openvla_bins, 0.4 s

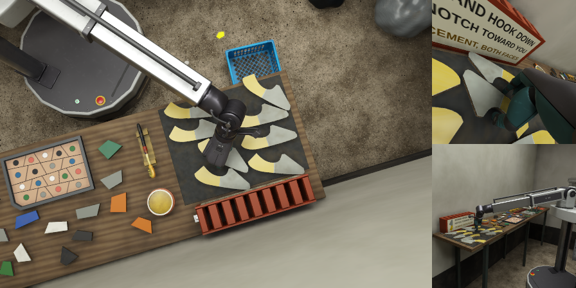R 17 42 1327, 0 9 100, -40 91 -8, 25, tips 15 17 122, 15 79 123, 6 36 87, -9 32 78, -19 32 71. Base. Camera 2144, 0 -9 -100

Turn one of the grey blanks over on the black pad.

128 128 129 128 128 128 49 128 132 128 128 124 128 128 128 128 128 128 128 128 128 128 128 128 128
